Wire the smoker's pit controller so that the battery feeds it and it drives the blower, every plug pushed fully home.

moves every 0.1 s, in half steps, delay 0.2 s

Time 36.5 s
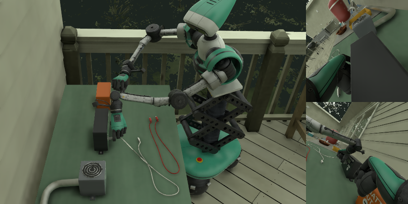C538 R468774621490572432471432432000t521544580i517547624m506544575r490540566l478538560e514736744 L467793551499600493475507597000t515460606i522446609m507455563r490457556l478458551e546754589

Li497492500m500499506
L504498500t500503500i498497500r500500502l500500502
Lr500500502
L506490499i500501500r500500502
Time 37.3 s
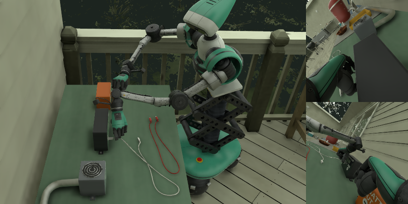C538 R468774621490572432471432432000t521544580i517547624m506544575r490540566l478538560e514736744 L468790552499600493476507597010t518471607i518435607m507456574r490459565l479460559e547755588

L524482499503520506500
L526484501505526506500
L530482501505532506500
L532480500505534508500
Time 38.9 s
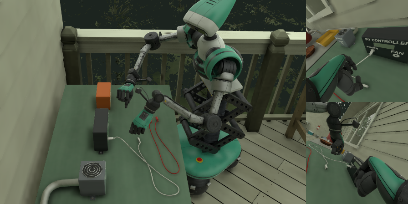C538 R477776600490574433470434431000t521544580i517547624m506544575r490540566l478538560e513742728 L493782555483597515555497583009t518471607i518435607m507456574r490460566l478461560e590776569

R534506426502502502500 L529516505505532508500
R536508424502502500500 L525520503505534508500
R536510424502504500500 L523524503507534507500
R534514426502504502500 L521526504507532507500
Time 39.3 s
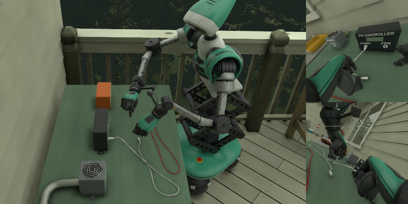C538 R484778582489575435470435430000t521544580i517547624m506544575r490540566l478538560e514746713 L501785557482595524577498564009t518471607i518435607m507456574r490460566l478461560e602778568

R532520428502502502500 L519526504505528508500
R528530441502502500500 L516522502505524508500
R521540455502502500500 L514518500505522506500
R515540468502502502500 L510512503502516504500
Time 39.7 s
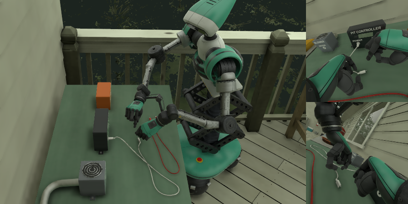C538 R490782567488576437469436429000t521544580i517547624m506544575r490540566l478538560e520750697 L504789557484593532588499547009t518471607i518435607m507456574r490460566l478461560e610778569

R512530479 L506508501500510502500
R505514489 L502504502500506502500
R500504498
hold
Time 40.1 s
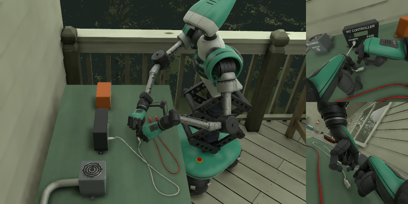C538 R494790559487577438468438429000t521544580i517547624m506544575r490540566l478538560e527754687 L507793558485592536594502535009t518471607i518435607m507456574r490460566l478461560e613778570

L502500500
hold
hold
hold
hold
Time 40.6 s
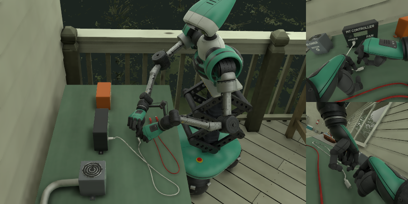C538 R494790559487577438468437429000t521544580i517547624m506544575r490540566l478538560e527754687 L507793558485592536594502534009t518471607i518435607m507456574r490460566l478461560e613778570

hold
R502498500
L502500502
hold
L500500500
hold
L498502500
L492514497
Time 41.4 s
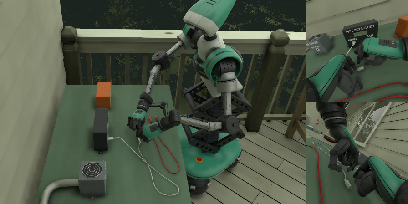C538 R494790559487577438468437429000t521544580i517547624m506544575r490540566l478538560e527754687 L507793558485592536594502535009t518471607i518435607m507456574r490460566l478461560e613778570

L483528494500502500500
L479536492
L479538490
L483534490
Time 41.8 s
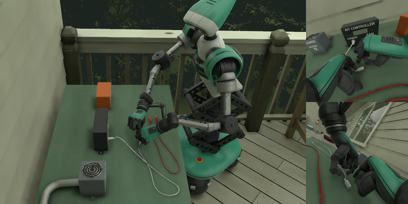C538 R494790559487577438468437429000t521544580i517547624m506544575r490540566l478538560e527754687 L505796557485592536594502534009t518471607i518435607m507456574r490460566l478461560e612779570

L487528491500500500500
L494516497
hold
hold
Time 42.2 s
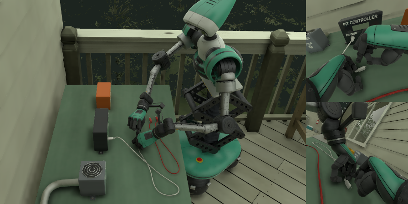C538 R494790559487577438468437429000t521544580i517547624m506544575r490540566l478538560e527754687 L501804555486592537594501533009t518471606i518436607m507456574r490460566l478461560e609779571

L500502500
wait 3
R502502502
R504506504
R505508506 Lt499501500
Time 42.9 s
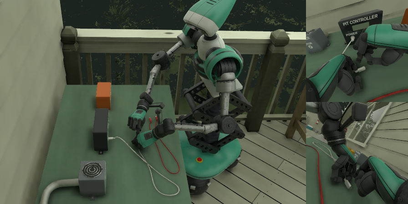C538 R494790559487577438468437429000t521544580i517547624m506544575r490540566l478538560e527754687 L501804555486592536594502533009t518471606i518436607m507456574r490460566l478461560e609779571

R505508508
R505508508
R507508505 Lt499500501
R507508505
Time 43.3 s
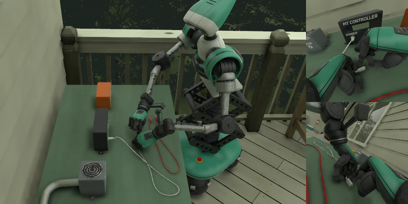C538 R495792560487577438468437429000t521544580i517547624m506544575r490540566l478538560e528756688 L501804555486592536594502533010t518471606i518436607m507456574r490460566l478461560e609779571

R505506506
R505506506 Lt499500501
R507508505
R502508502
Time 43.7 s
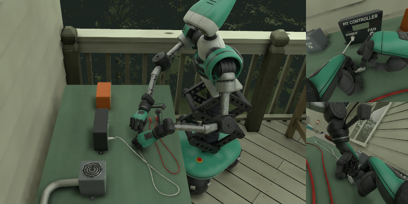C538 R496793561487577438468437429000t521544580i517547624m506544575r490540566l478538560e528758690 L501804555486592536594502533010t518471606i518436607m507456574r490460566l478461560e609779571

R496504498
R493504495
R495504494
R495504494
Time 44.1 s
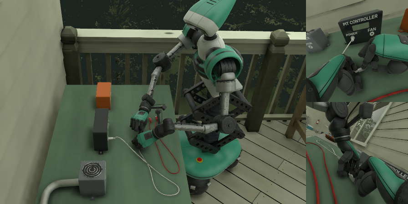C538 R497795562487577438468437429000t521544580i517547624m506544575r490540566l478538560e529759690 L501804555486592536594502534009t518471606i518436607m507456574r490460566l478461560e609779571

R495504494
R496504496
R496504496i500501500
R493506495
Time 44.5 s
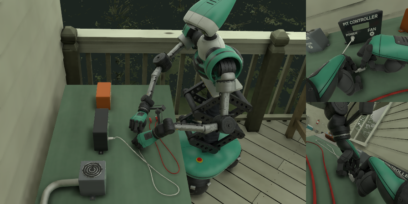C538 R495796560487577438468437429000t521544580i517547624m506544575r490540566l478538560e529758688 L501804555486592536594502534009t518471606i518436607m507456574r490460566l478461560e609779571

R502500500 L500500500
hold
hold
Lt499501500
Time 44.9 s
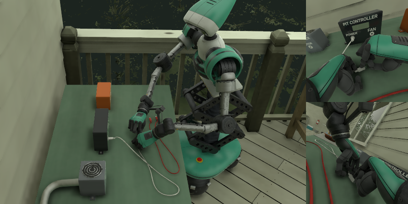C538 R495796560487577438468437429000t521544580i518546624m506544575r490540566l478538560e530758687 L501804555486592536594502534009t517470607i518435607m507456574r490460566l478461560e609779571

Ri499503501
hold
R500502500i499504501
R502502500
R504504502i499504501
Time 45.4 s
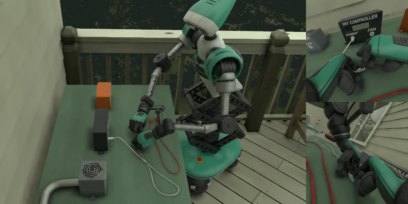C538 R495796560487577438468437429000t521544580i517547624m506544575r490540566l478538560e530758688 L501804555486592536594502534010t517471606i518435607m507456574r490460566l478461560e609779571

R506504503
R508502503i499505501 Lt500500501
R510502503
R508504503
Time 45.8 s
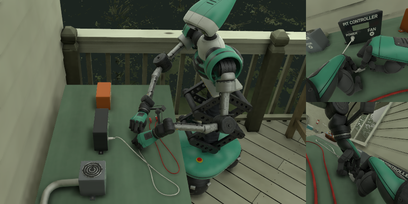C538 R496796561487577438468437429000t521544580i517549625m506544575r490540566l478538560e530759688 L501804555486592536594502534010t517471606i518435607m507456574r490460566l478461560e609779571

R508504501i500502500
R506506501 Lt501501500
R506508501i500501500
R504510502
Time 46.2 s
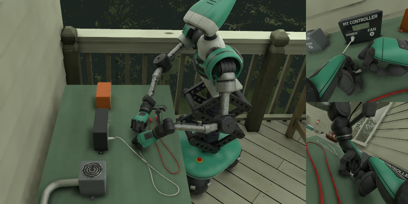C538 R498796561487577438468437429000t521544580i517549625m506544575r490540566l478538560e530761690 L501804555486592536594502534009t517470607i518435607m507456574r490460566l478461560e609779571

R504512502
Lm499500500
R500512500
Ri500500499 Lt500499499
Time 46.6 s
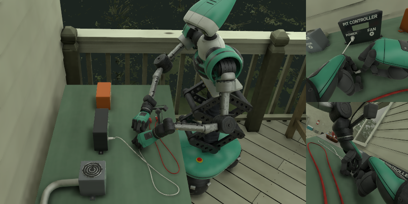C538 R499796562487577437468437429000t521544580i517550625m506544575r490540566l478538560e531762690 L501804555486592536594502533010t518471607i518435607m507456574r490460566l478461560e609779571

hold
hold
hold
Ri499502500
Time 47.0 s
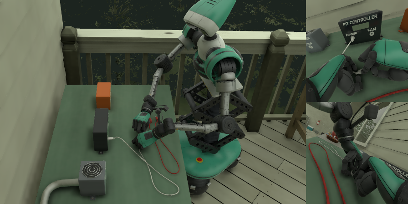C538 R500796561487577437469437429000t521544580i517548624m506544575r490540566l478538560e531762690 L501804555485592536594502534009t518471606i518436607m506456574r490460566l478461560e609779571

hold
R500502500 Lm501500501
R504502502i499503500
R506502503i499504501
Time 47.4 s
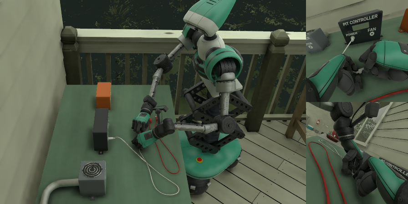C538 R499798562487577438468437429000t521544580i517546624m506544575r490540566l478538560e531762690 L501804555486592536594502534009t518470606i518436607m506456574r490460566l478461560e609779571

Ri499504501
Ri499505501
Ri499505501 Lm499500500
Ri499505501
